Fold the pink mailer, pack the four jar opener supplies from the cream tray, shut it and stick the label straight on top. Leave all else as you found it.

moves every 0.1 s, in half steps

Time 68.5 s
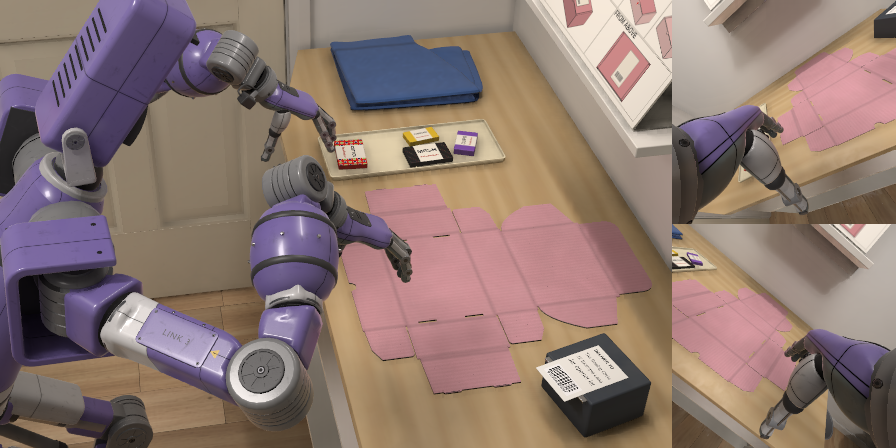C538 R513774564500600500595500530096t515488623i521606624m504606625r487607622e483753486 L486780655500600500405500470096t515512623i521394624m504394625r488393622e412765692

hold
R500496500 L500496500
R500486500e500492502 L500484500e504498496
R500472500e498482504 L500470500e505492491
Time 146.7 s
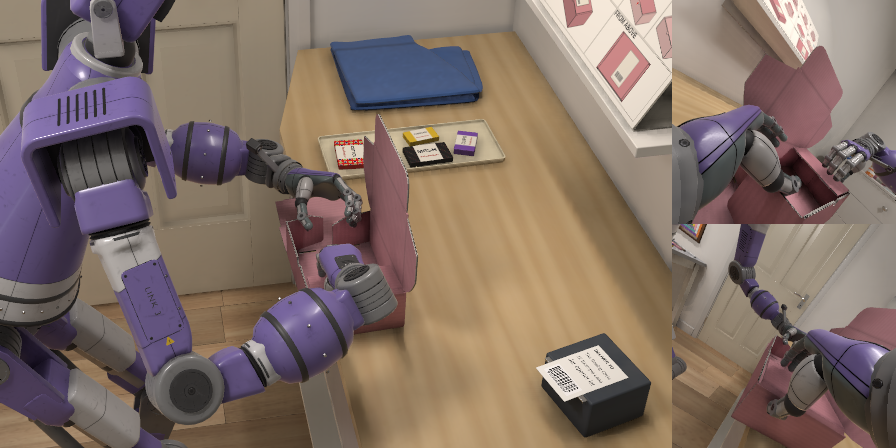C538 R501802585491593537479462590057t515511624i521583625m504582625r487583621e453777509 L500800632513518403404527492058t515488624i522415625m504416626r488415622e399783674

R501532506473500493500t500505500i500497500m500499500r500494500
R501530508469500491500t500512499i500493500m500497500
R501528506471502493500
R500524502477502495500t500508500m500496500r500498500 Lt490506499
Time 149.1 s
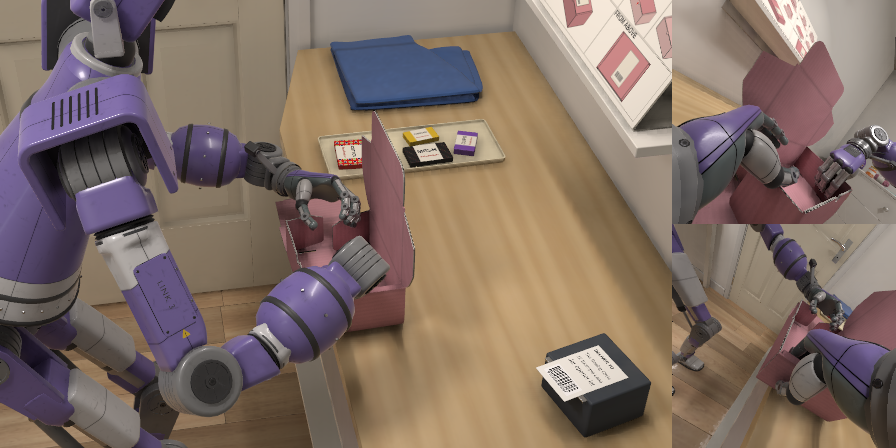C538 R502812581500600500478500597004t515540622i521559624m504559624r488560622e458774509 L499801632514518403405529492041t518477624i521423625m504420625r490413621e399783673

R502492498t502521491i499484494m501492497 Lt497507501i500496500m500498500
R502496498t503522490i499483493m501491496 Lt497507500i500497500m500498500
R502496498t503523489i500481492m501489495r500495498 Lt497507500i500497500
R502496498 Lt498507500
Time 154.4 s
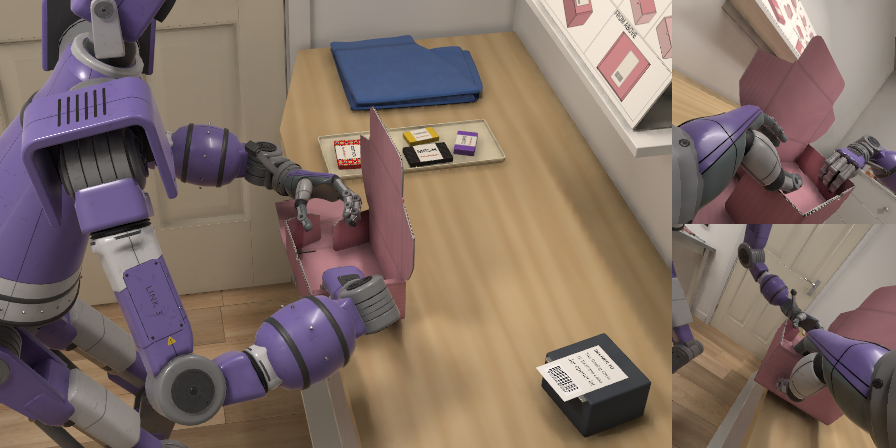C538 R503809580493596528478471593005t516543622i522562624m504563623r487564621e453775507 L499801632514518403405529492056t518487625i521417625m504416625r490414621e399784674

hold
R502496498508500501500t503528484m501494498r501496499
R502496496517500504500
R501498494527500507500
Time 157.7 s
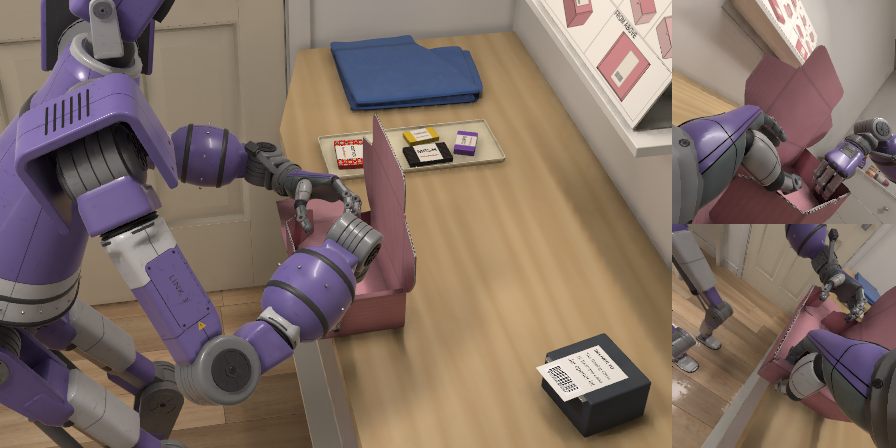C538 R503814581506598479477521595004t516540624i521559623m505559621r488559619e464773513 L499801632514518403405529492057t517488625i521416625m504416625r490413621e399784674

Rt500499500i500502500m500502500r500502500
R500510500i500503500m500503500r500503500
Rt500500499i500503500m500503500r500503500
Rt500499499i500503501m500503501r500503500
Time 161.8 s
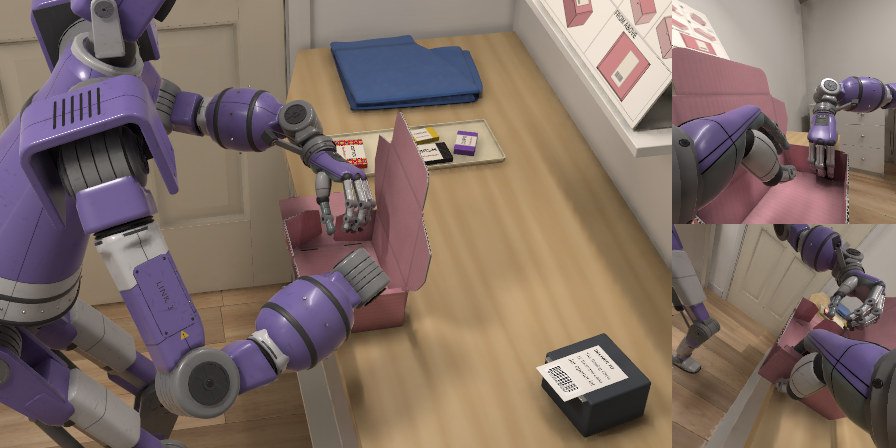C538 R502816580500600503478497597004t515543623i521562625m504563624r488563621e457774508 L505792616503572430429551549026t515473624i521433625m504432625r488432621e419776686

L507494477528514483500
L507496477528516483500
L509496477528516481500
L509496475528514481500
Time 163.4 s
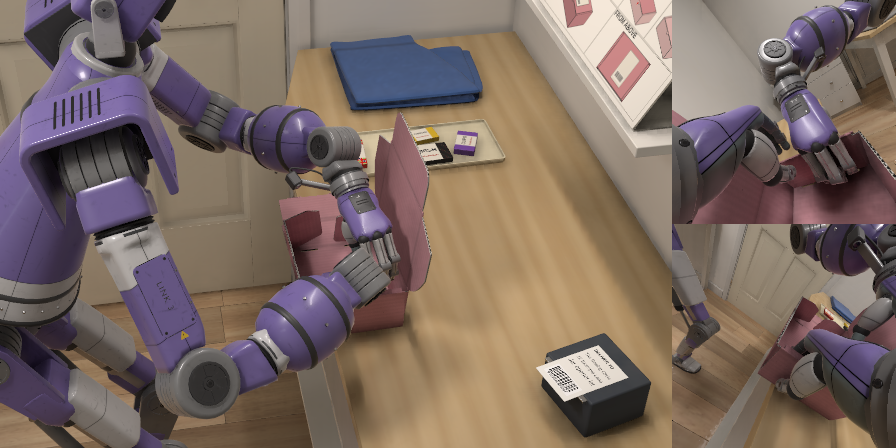C538 R502816580500600503478497597004t515543623i521562625m504562624r488562621e457774508 L517797589516594470461534586026t515473624i521433625m504432625r488432621e446775671

hold
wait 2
L498500502
R498498500 L498498502
L498498500
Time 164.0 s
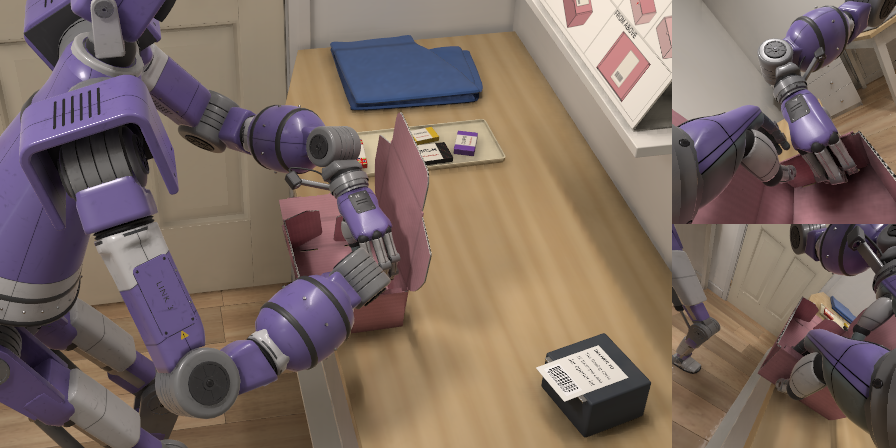C538 R502816581500600503478497597004t515543623i521562625m504562624r488562621e457774508 L517796589516594470461534586026t515473624i521433625m504432625r488432621e446775671

hold
hold
hold
Rt501517493i499487496r500497499 L498508502500504500500
Rt500514494i499488496 L496514504
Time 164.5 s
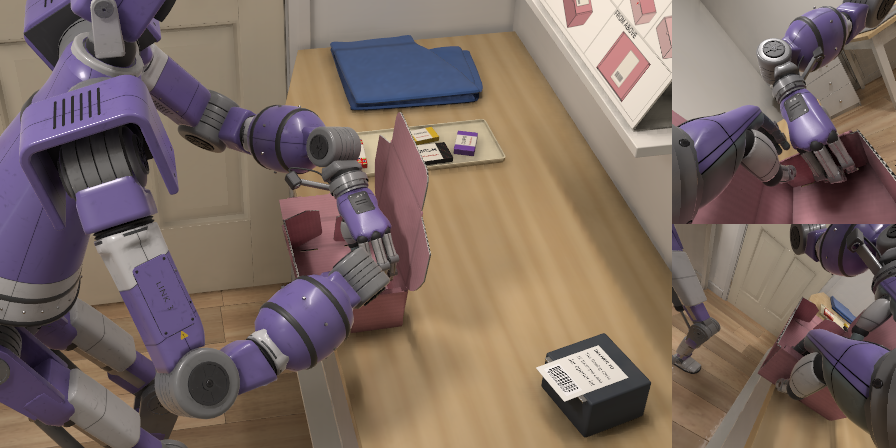C538 R502815580500600503478497597004t515543623i521562625m504562624r488562621e457774508 L516797590516594470463534586026t515473624i521433625m504432625r488432621e446775671

Rt500512495i499490497m501496498 L496516504500504500500
Rt500511496 L498516502
Rt500510496i500491497r500498499 L500516500
Ri500492497m500497498 L500516500
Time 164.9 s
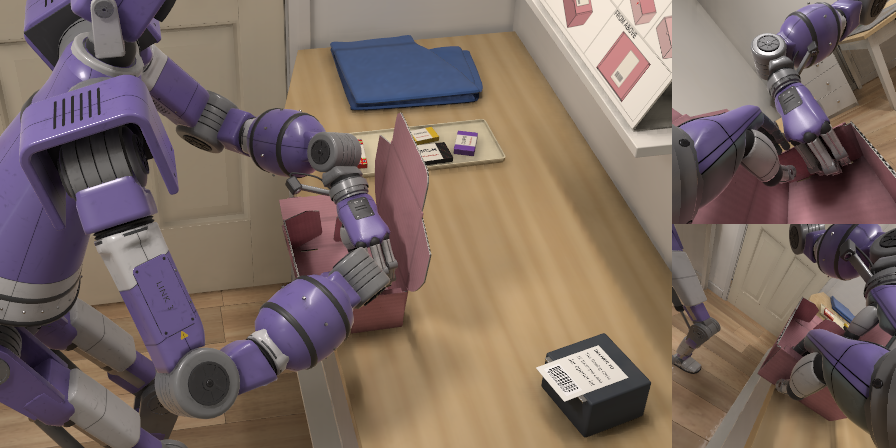C538 R502815580500600503478497597005t515542623i521562625m504562623r488562621e457774508 L516800590516594469464534587026t515473624i521433625m504432625r488432621e445775671

Rt500510497i500492498m500497499 L498514500
Rt500509497i499493498 L498518500
L498520502m499502500
Rt500510496i500492498 L498522502m499503500
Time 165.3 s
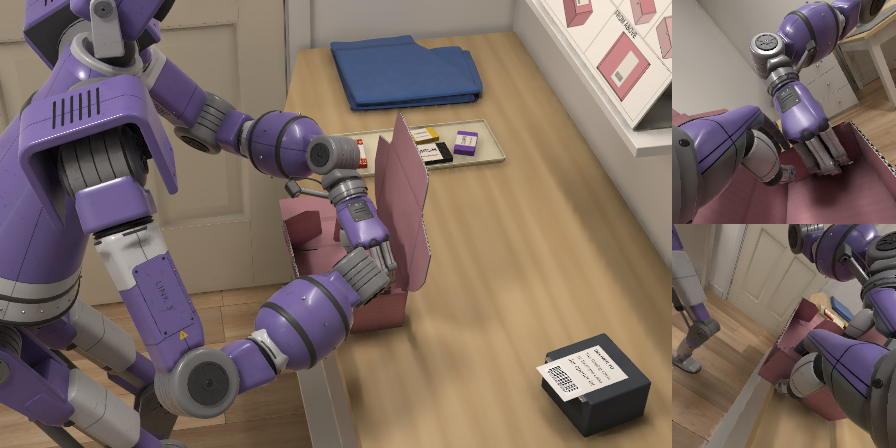C538 R502815580500600503478497597005t515542624i520562625m504562624r488562621e457774508 L516801590517593468464536586027t515473624i521433625m504429625r488432621e444776671

L500522502m500504500
Li501500500m500505500
Lm500506500
L498520504
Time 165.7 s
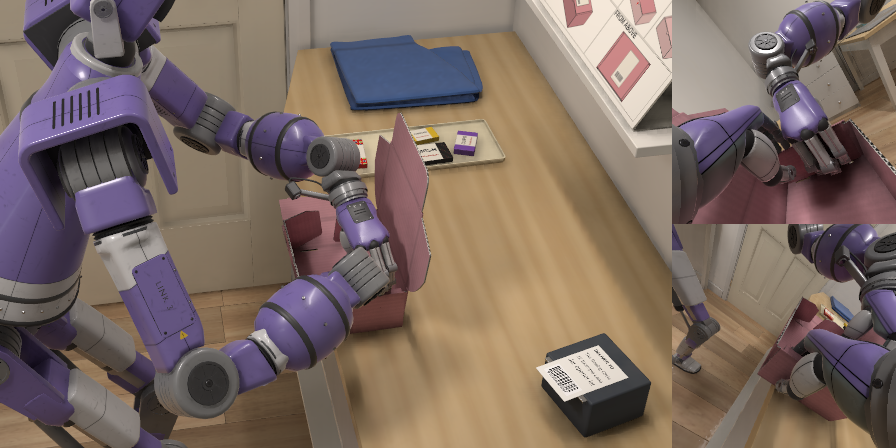C538 R502815580500600503478497597005t515542623i521561625m504562624r488562621e457774508 L516802589517593468464536586028t515474624i521432625m504429626r488432621e444776671

Lm500508499
Lr499500501
Rt501513495i499491497m500496498 L498516504m500509499
Rt501516494i499489496m500495498 L498504504
L498492504m500510498
L499488506
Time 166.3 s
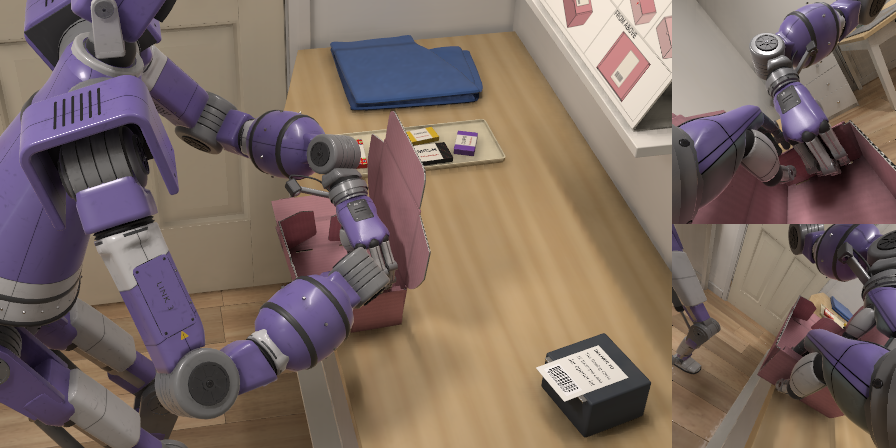C538 R502815581499600503478497597004t514542624i521561625m504562624r488563621e457774508 L516800590516594469464535587025t515474624i522433625m504435626r487432622e445776671

R502500500t502516493i500488496m500494497 L499490508i499500500
Ri500489496 L499502506m501503498
L500510502m500498499
R500500502492500499500 L500514500m500495501
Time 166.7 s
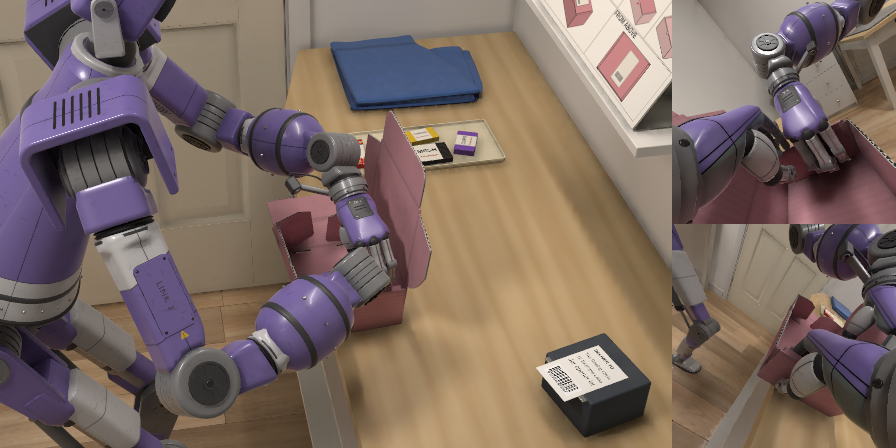C538 R502815581500600502478497597004t515542623i522561625m504562623r488563621e457774508 L516801591516594470464534587024t515474624i521432625m504438624r487432622e444775672

R498500504481500496500 L500516500m500494501
R498502504475502495500 L498518500m500494502
R498502504473502495500 L498522500i501501500
R498504504475500495500 L500522500m500494503
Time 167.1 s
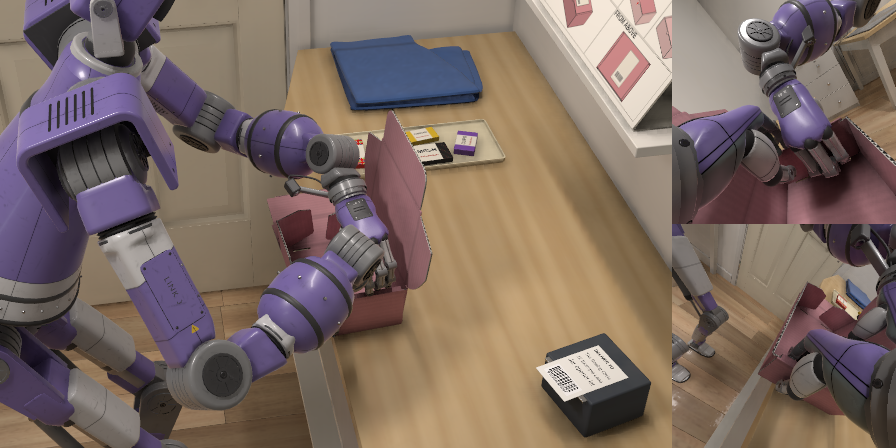C538 R502815581504599484479516596005t514541624i522560625m504561623r488562620e461774510 L516801591517593468464536586026t515474624i521430625m504436623r487432622e444776672

R500504504477500495500 L500522500i500503500m500494503
R500504502486500498500t503519492i499491497m500496499 Li500504500m500493504
hold
Li500505499m499493504
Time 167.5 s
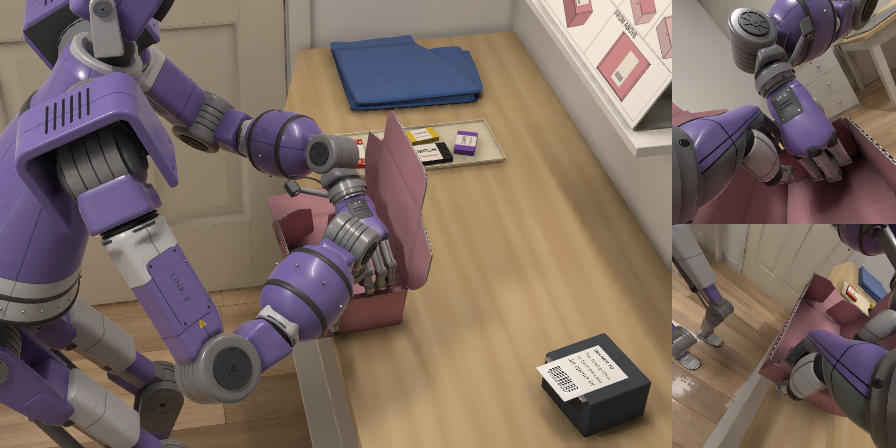C538 R502815581506597476479524595005t514540624i521559624m504561623r488561620e464774513 L516801591517593468464536586026t515474624i521430626m505435624r487432622e444776672

Li500506499m499492504
Li499506499
Li499507499m499491504
Rt503518493i499492498m501497499 L500518500t500504500i500503499m499487504r500497500
Rt503517494i499493498 L498498502t500509500i500497499m499479504r500491500
L496476504502500504500t500514500i500490499m499471503r501488500
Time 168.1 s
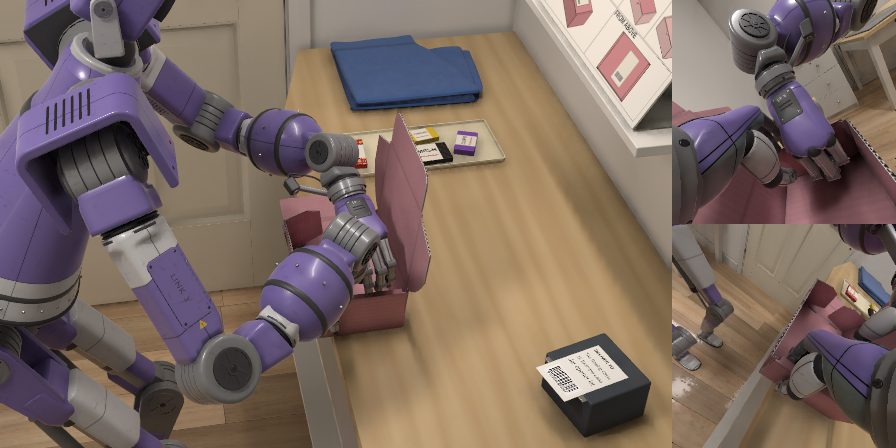C538 R502815581506597476479524595005t515540624i520560625m505560622r488560620e464774513 L515801591516594469464535586040t515480624i521428625m503423627r487426622e444776672

Ri500493498r500501501 L495464511495496507500t500516500i500484499m500472500r501486500
R500504498502500500500t501516494m500499500 L492466521487490510500t500518500i500480500m501483497r500484500
R500504498508498503500t501515494 L489482527481488514500t500518500i500484501m501492498r500482499
R500504496517496504500 L487490532476484517500t501518499i500487500m500493499r500482499
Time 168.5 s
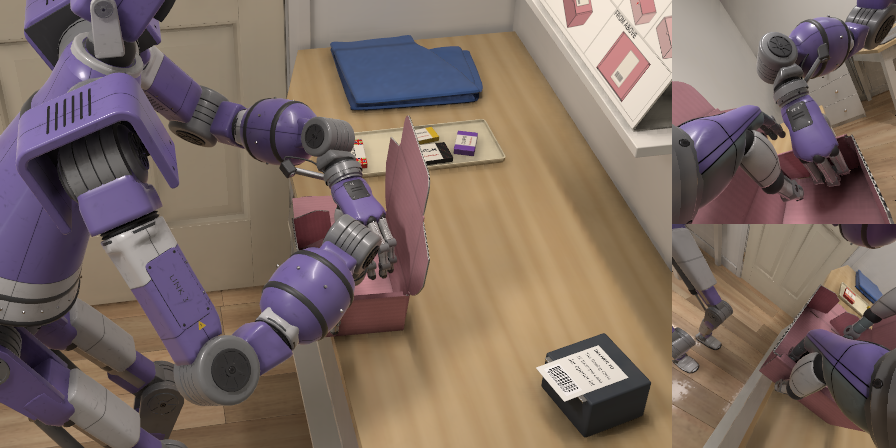C538 R502815581504598481478520595005t516541624i521561625m505560623r488561621e463774512 L513795596511591460455540579086t515502624i521404626m504400625r488404622e441775676

R500504496521496506500 L486494536474484519500i500492500m500495500r500487499
R500502496521496506500 L486496536472484519500i500494499
R502502496521496506500t500514495r500499500 L488496536472484519500i500496499r500498500
R502502496521498506500 L486496536472482519500
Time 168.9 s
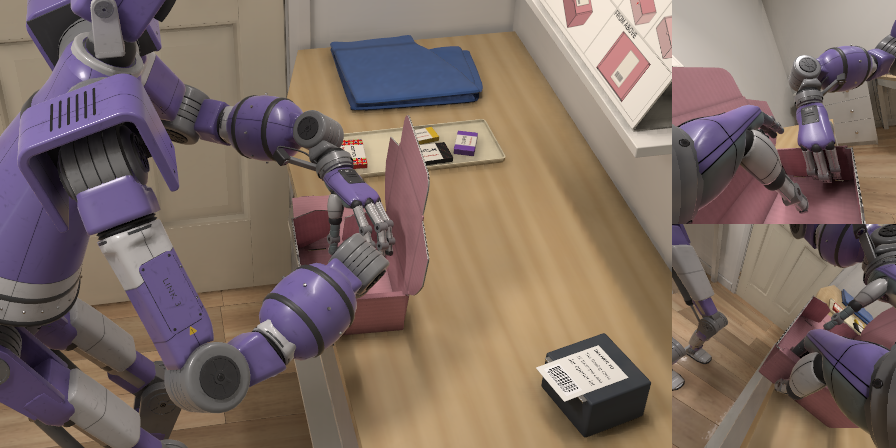C538 R502815581501600496475504597005t516542624i521562625m505561623r488561621e460773509 L510793603505582443439548564096t515511623i521396625m504395625r488394621e432777680

R502502496514498502500 L486496534474482519500
R500502498 L486496534474484519500
L486496534474484517500
Rt499511495 L486498536474484519500
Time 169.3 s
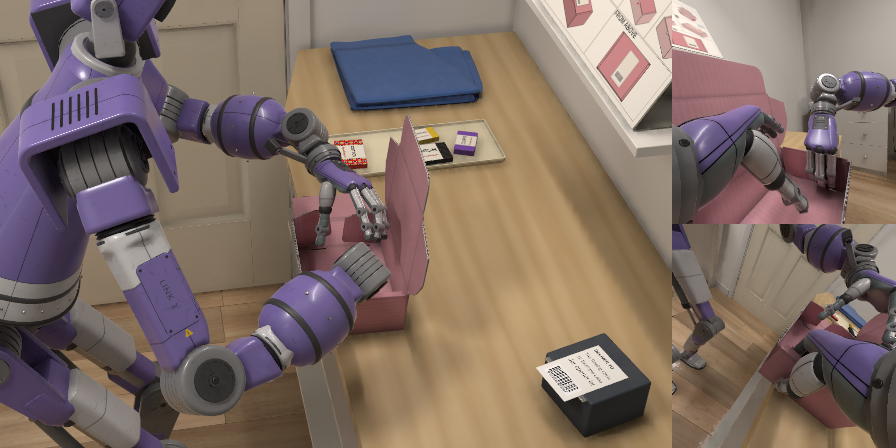C538 R502815581500600500474500597005t516542624i521562626m505561623r488561621e459773508 L507792609503572430427549548096t515511623i521396624m504395625r488394621e422778683

L486498534474484519500
L486496534472482519500
L484496534474482517500
L484498534474484517500
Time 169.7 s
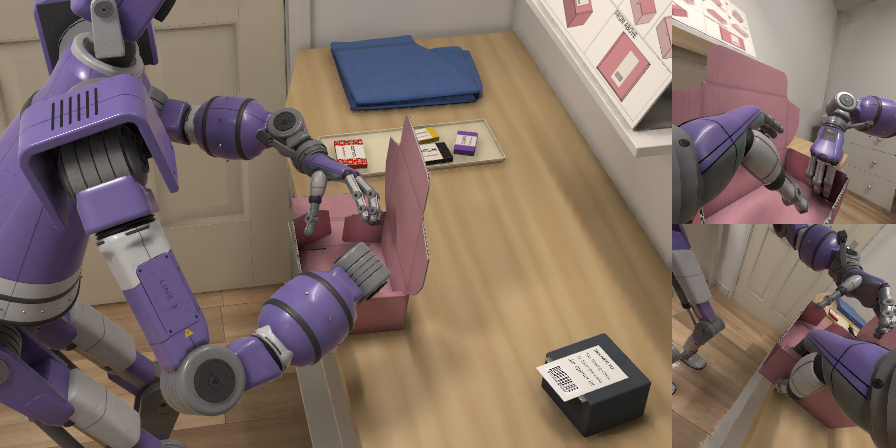C538 R502816581500600500474500597005t516542623i521562625m505561623r488561621e459773508 L504790617505555417415546525096t515511623i521396624m504395625r488394621e412779683

L484498532474484519500
L486496532474484519500
L484496532472484519500
L483496530474484517500
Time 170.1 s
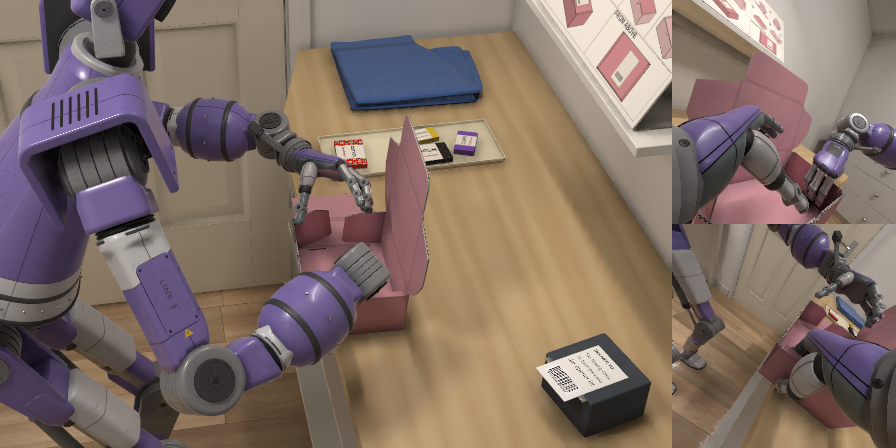C538 R502816581500600500474500597005t516542623i521562625m505561623r488561621e459773508 L500788623509538408407536506096t515511623i521396624m504395625r488394621e403779682

L486498532474484517500
L486498532474484519500
L487506530476486517500
L491514525479488514500
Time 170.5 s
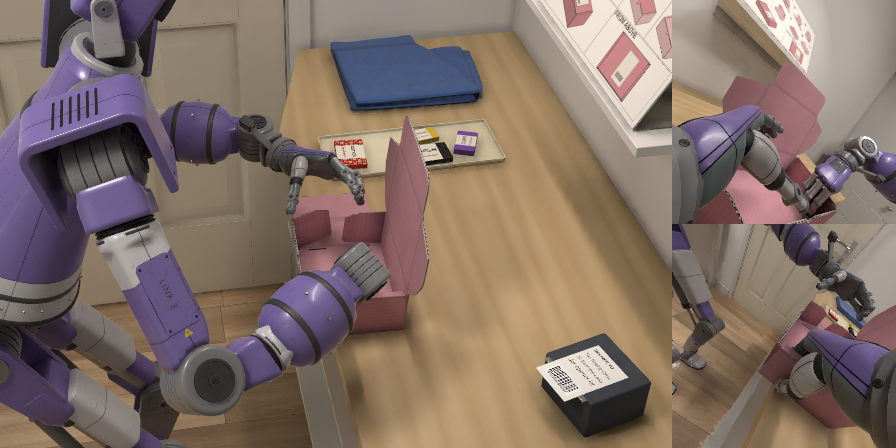C538 R502816581500600500474500597005t516542623i521562625m505561623r488561621e459773508 L498788630516522404403524490096t515511623i521396624m504395625r488394621e395779680

L500528518485490510500
L505536511491494505500
L505526506496498502500
hold
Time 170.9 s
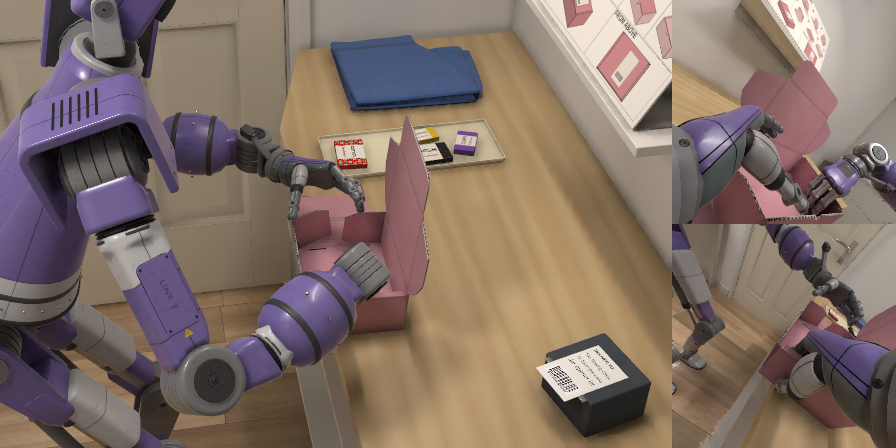C538 R502816581500600500474500597005t516542623i521562625m505561623r488561621e459773508 L498793632519517403403519485096t515511623i521396624m504395625r488394621e393781676

hold
hold
hold
R500502500500496500500 L507504505500504500500
R500502500500490500500 L513506511500508500500
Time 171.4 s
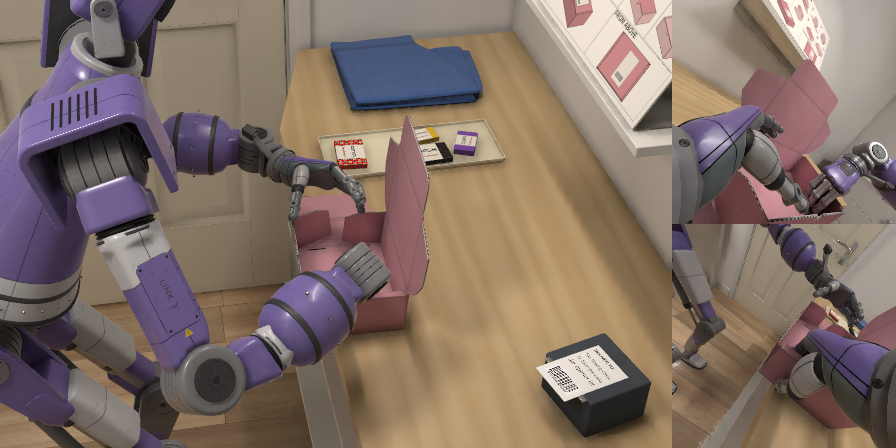C538 R502816581501600500473500596005t516542623i521562626m505561623r488561621e459773508 L499794633517517403403519487096t515511623i521396624m504395625r488394621e394781676

R500502500500488500500 L511504511
R500502500500488500500
hold
hold
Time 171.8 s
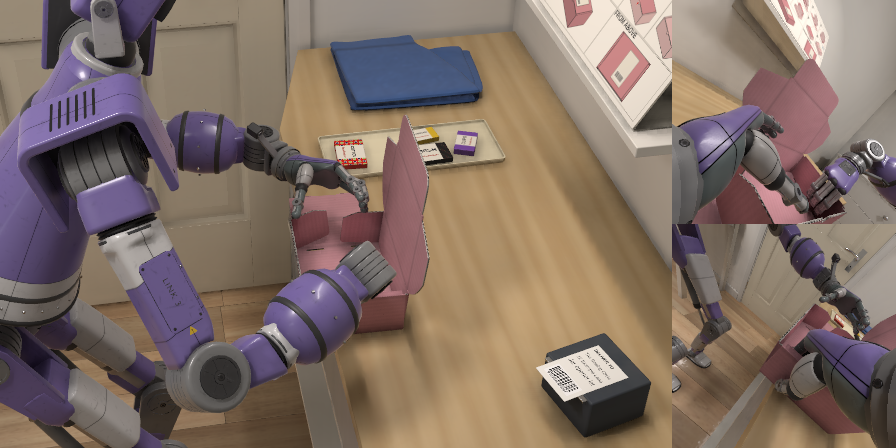C538 R502816581501600500466500594005t516542623i521562626m505561623r488561621e461773509 L500794634515517403403519488096t515511623i521396624m504395625r488394621e397781677

hold
Rt498510497 L516512500500510500500
Ri500491497 L528522499500516500500e555502508
Rm500499500 L524526501500512498500
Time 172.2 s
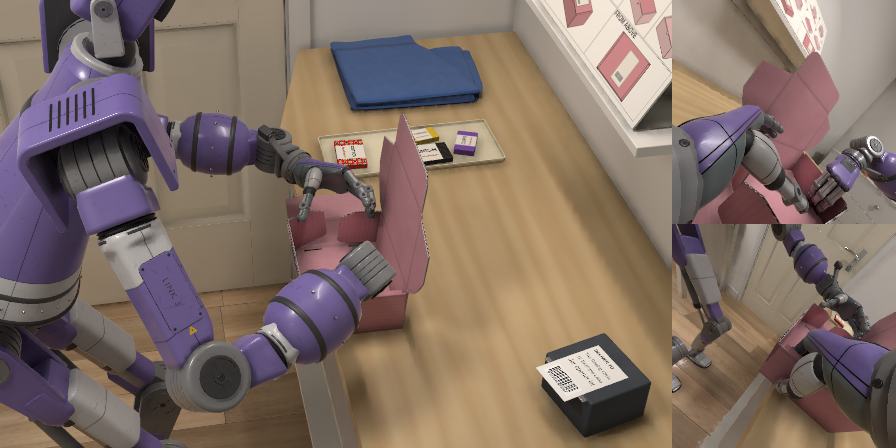C538 R502816581500600500466500594005t516542624i521562625m505561623r488561621e461773509 L503797634508517402402520495096t515511623i521396624m504395625r488394621e403782677

Rt498509497i500492498 L508526501t500498501i500502501m500502500r500503500
L500518498502500498500
L498508498502500498500t500496501i500505501m500503500
R500502502500506502500 Lr498504500
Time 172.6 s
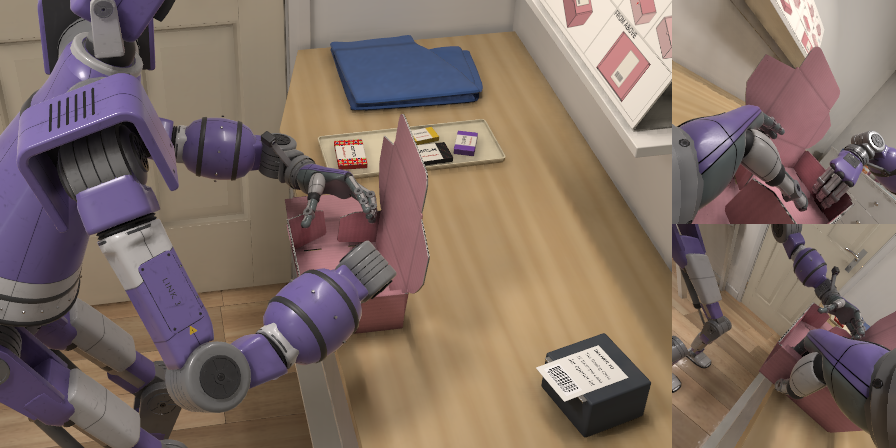C538 R502815581501600500466500594005t516542624i521562626m504561624r488561621e461773509 L504800634508517402403522496096t515509624i521399625m504397625r489396621e405783676

R500500504500514502500 L498506498500500500500t500493502i500505501m500503501r498506501
R500500504500518500500 Lt500489502i500506501m500504500
R501500506500518500500i500493497 L498506498500500500500t500492502i500504501r498507501
R501500506500518500500i500494498 Lt500493501i500504500m500502500
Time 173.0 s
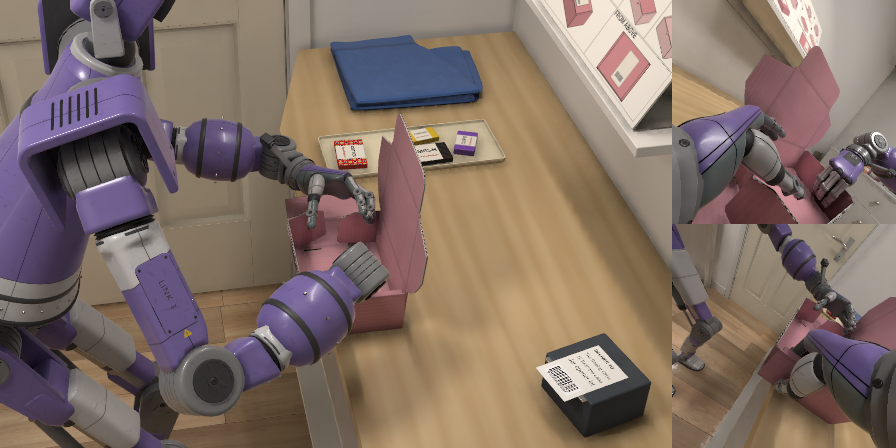C538 R502815581500600500479500598005t515541624i521561625m504561624r488561621e458774508 L503800633508518402403524497080t516498627i521406627m504402625r489401621e405783675

R501500506500518500500 L500506498498502500500t500498500i500502500r498506500
R500500504 Lt500496500i500503500m500502500
L498506498500500500500t499500499i500501500m500501500r498504501
Lt500497500i500502500m500502500
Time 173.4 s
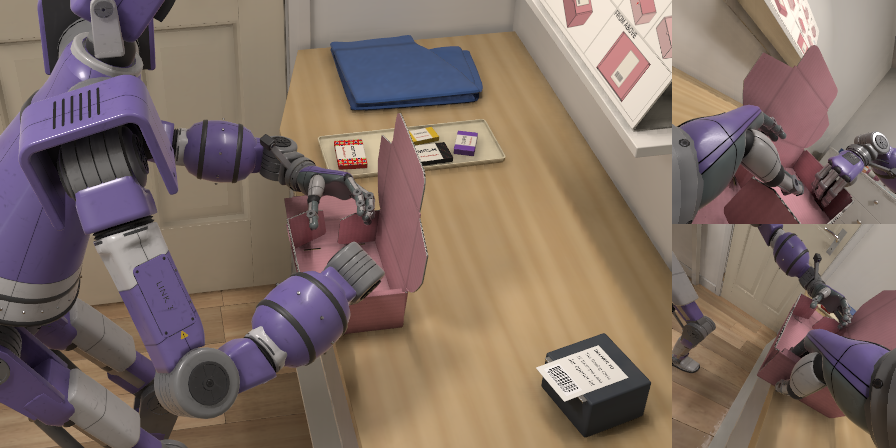C538 R502815581500600500485500599005t514540624i522560625m504561624r488561621e457774508 L503800633508518402403526497074t515495626i521409627m504403625r489404621e406783675

Rt500510496i500496499 Lt500500499r498504501
L498506500498500500500t500497500i500503500m500503500r498505500
L498508498t500500499i500501499m500502500
L498508498500502500500t500496500i500503500m500503500r498505500
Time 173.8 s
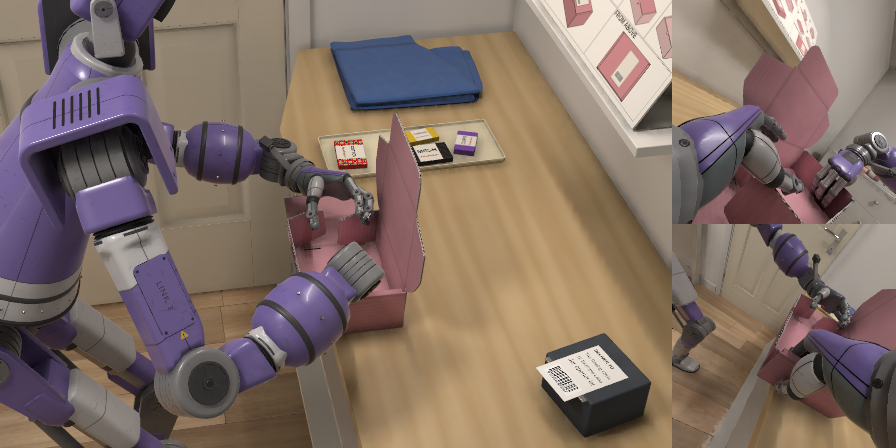C538 R502815581500600500485500599005t514540624i522560625m504561624r488561621e457774508 L503801633508517402404527497068t516492626i521411626m504406625r489407621e406784674

L498508498500502500500t499495500i500504500m500504500r498505501
Lt499494499i500505500m500505500r498506501
Rt501510496m499499499 Lr498506501
Rt501510497 Lt499496499i500504500m500504500r498507500
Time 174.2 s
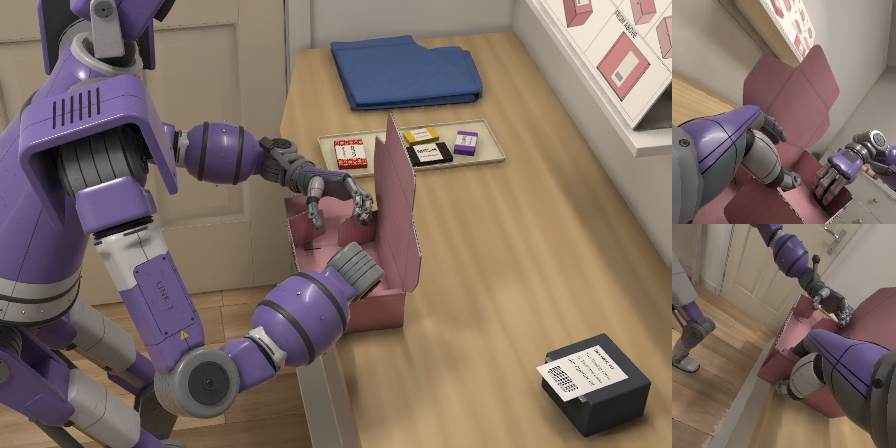C538 R502815581500600500485500599006t514540624i522560625m504561624r488561621e457774508 L503801633507518402404529498057t517485625i521416626m504411625r489410621e406784674

Lt499493499i500508499m500508500
Lt499493499m500508500
Lt499497499i500503499
Lt499508500i500496500r498505500
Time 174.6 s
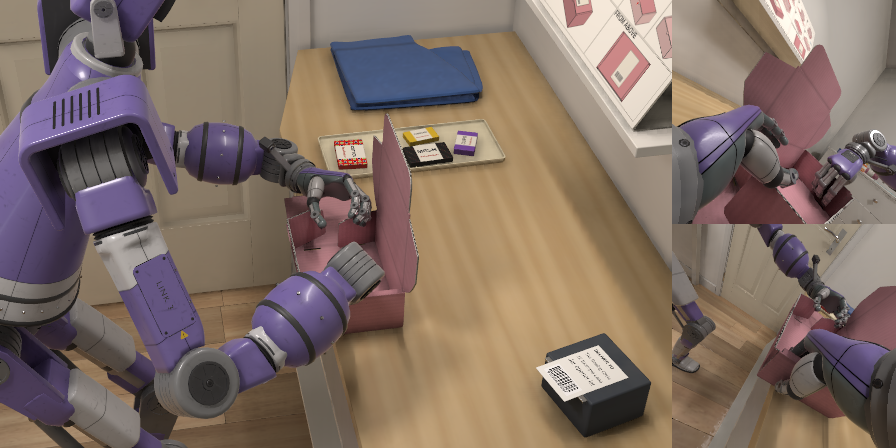C538 R502815581500600500485500599006t515540624i522560625m503561623r488561621e457774508 L503801633507518402404529498043t516479624i521423625m504419625r489413621e406784674

Lt499511500i500493500m500497500r498504501
Lt500512500m500497500r498504501
Rr500498499 Lt500509500r498504501
Lr497504500
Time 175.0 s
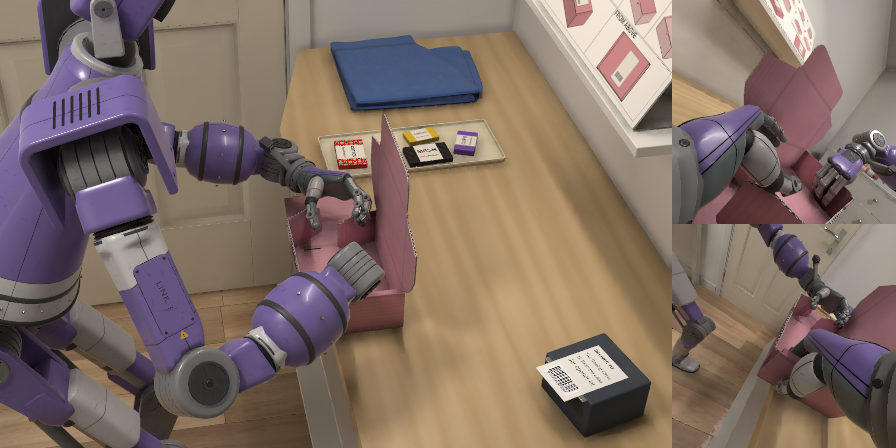C538 R502815581500600500485500599006t515540624i522560625m503561623r488561621e457774508 L503801633507518402404529498059t515491624i521417625m504417625r489415622e407784674

Lt499503500r497504500
Rr500499500
L498506500498498504500t499500500r496503500
R500502502 L496504500497494512500
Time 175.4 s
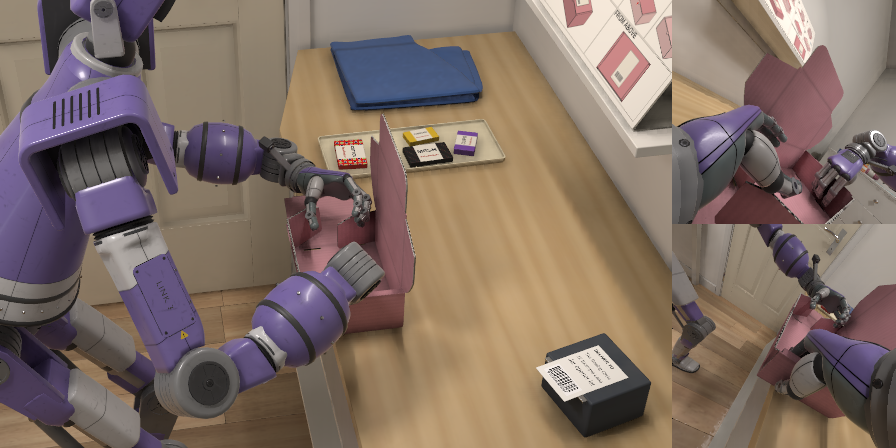C538 R502815581500600500485500599006t515540624i522560625m503561623r488561621e457774508 L503800633508518402404528497061t515493624i521417625m504417625r488416621e406784674

R500504502 L494502501496492521500t500498500
Rr500498499 L494504501497492525500t500497500
R500504504500502500500 L494504499497494523500
L494506497496496521500t500498500
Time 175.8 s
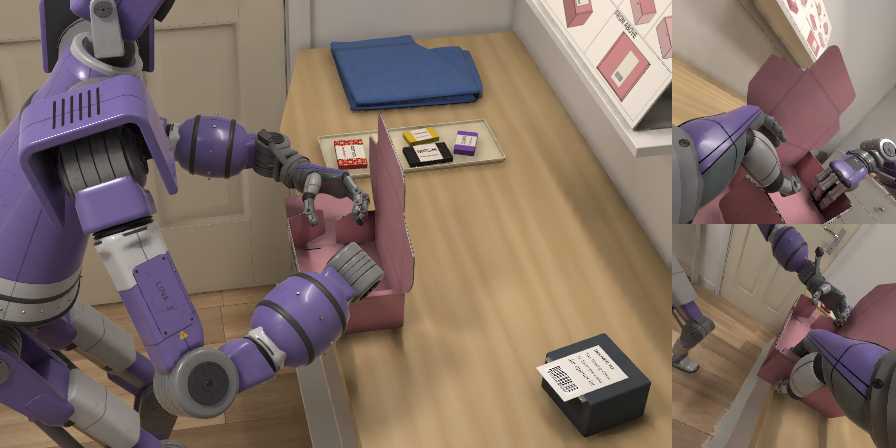C538 R502816581500600500486500599005t515540624i522560625m503561623r488561621e457774508 L503799633511518402402516492059t515491624i521417625m504417625r488415621e402782677

Rr500499500 L496508496496498517500r496505501
L496510498
R500504502500500500500m501500500
Rr500498499 L496512500r496506500
Rt501510496
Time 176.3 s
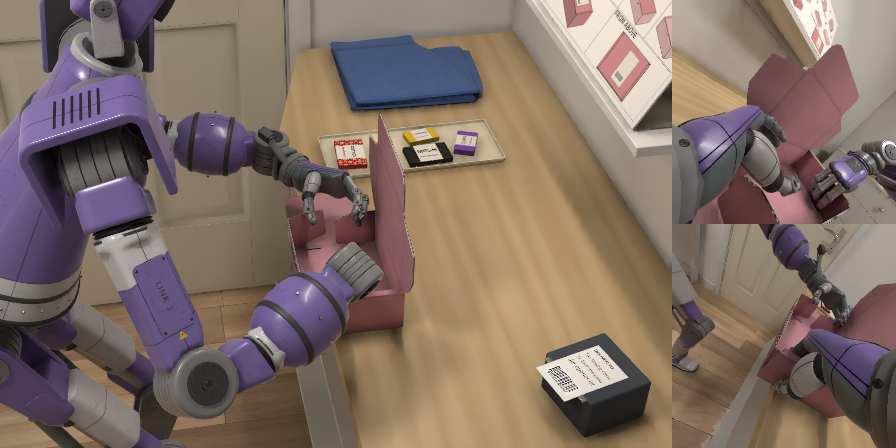C538 R502816581500600500485500599006t515540624i522560625m504562623r488561621e457774508 L503799633510518402401513492058t515490624i521417625m504417625r488415622e402781678

Ri499497499m500499500
hold
R500500500 L500500500500500500500
Lr495506500
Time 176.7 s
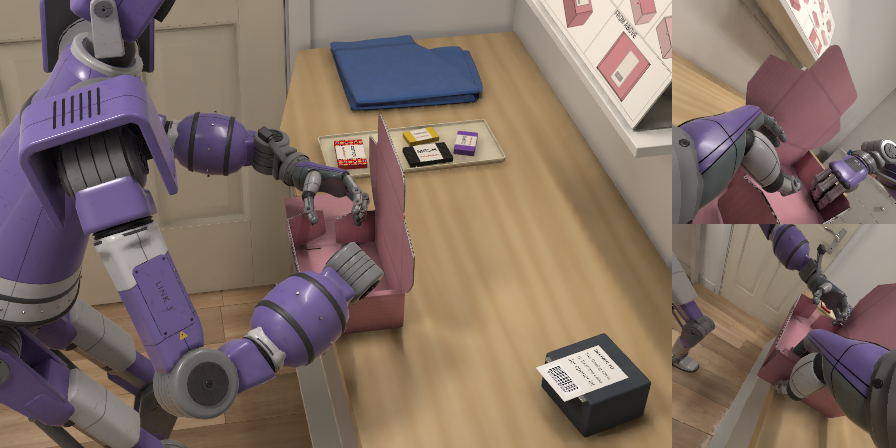C538 R502816581500600500485500599006t515540624i521560625m504562623r487561621e457774508 L503798633510519402401515492058t515490624i521417625m504417625r487417622e402781678

Rt502510497i500496499
Lr498503500
Lr498502501
R502502502 L498508500r498501501
R502504504 L496514500497498508500
R502506504 L496522500496498515500r499501500
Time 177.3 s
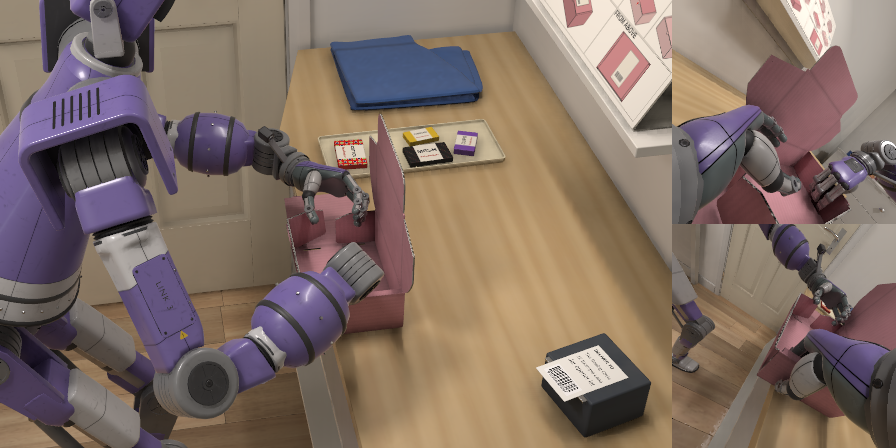C538 R502816581500600500485500599006t515540624i521560625m504562623r487561621e457774508 L503798633511518402401514492058t515490624i521417625m504417625r486417622e402781678

R502506504 L496524500496498515500r499501499
Lr498502499
Rt501510497
hold
Rt501513495i499495498m500498499
Rt503525488i499488495m500495498r501497499
Rt505536480i499482492m500492496r501495498 Lr495503501
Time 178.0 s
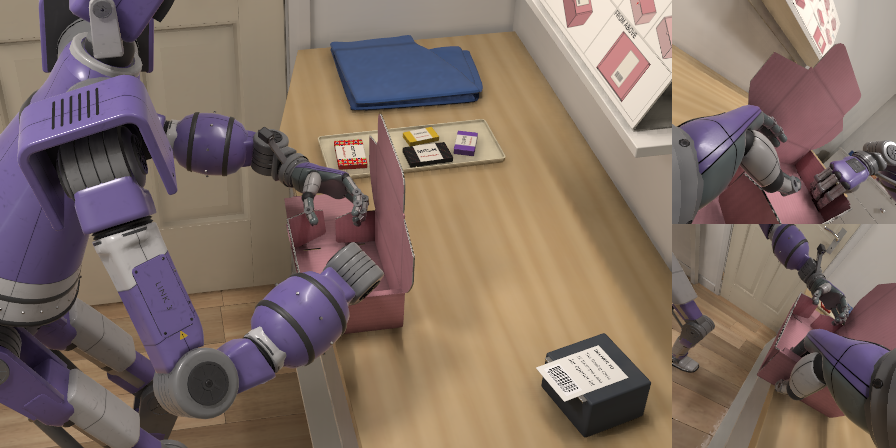C538 R502816581500600500485500599003t515541624i522559625m504560623r488561620e457774508 L503799633511518402401512491058t515490624i521417625m504417625r490416621e402781678

Rm500492497
L496514500t500498500i500503500m500502500
L496496496t500492500i500508500m500508500r497508500
L495476494t500488500i500512500m500512500r497512500
L493468489500502502500t500489500i500512500m500512500r499512500
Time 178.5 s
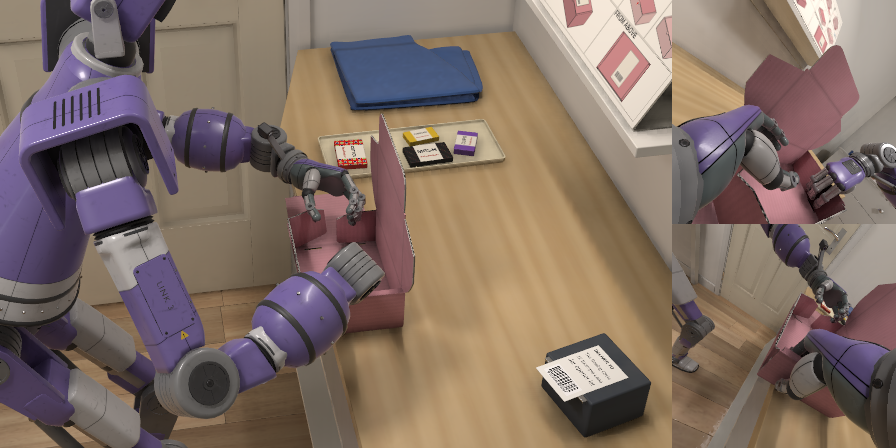C538 R502816582500600500485500599003t515542624i522559625m504560623r488561620e457774508 L502797632511518402401510491043t515483625i521425625m504424625r488423622e400780680

L490468481507506495500t500499500i500501500m500501500r500507500
L484480470515508488500t501487497i500507499m500504499r500506500
L480490464522510481500t500497500i500503500m500504500r500503500
L476498463524510479500t500497500r500502500
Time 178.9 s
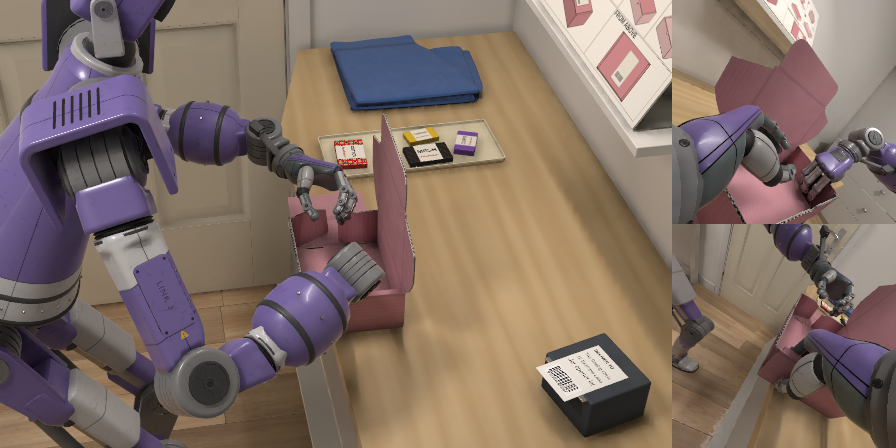C538 R502816582500600500485500599003t515542624i522560625m504560623r488561620e457774508 L498793626507530405402521499026t515473624i521433625m504432625r488431622e399778683

L475498461526512479500t500493498i500504499m500503499
L475498459526512479500t500501500i500500501m499500500
L477498458526512477500t500495499i500503499m500502499
L475500459526512477500t500504502i500498501m500499501e499492510
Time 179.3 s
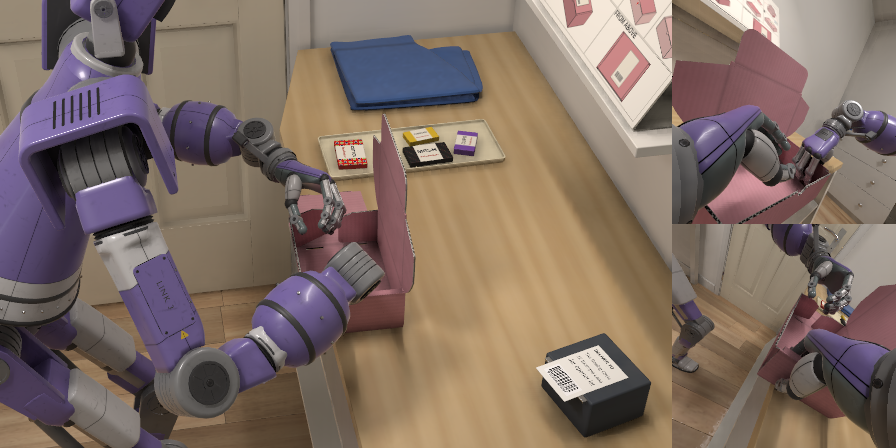C538 R502816582500600500485500599003t515542624i522560625m504560623r488561620e457774508 L493793617505547412407535513021t515470623i521435625m504434625r488432622e398778683

L475500459526512479500t500503501
L477498460526512479500
L477498458526512479500
L475500459526512479500
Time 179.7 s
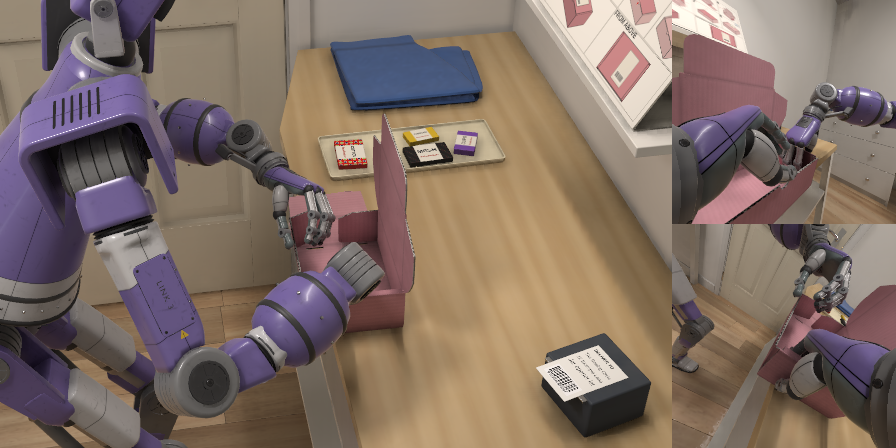C538 R502816582500600500485500599003t515542624i522560625m504560623r488561620e457774508 L487793608507562422416545529026t515474624i521433626m504433626r488432622e398776686

L473500459526512479500
L473498459526512479500
L475498459526512479500
L475500457526512477500
